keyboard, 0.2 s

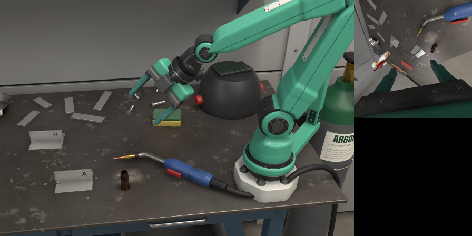R -75 547 873, -66 75 5, 63 59 -51, 88. Camera 779, 0 56 83, 100 -1 0

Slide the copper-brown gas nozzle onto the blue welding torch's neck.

> a7 f14 s8 i9 q12 l1 x4
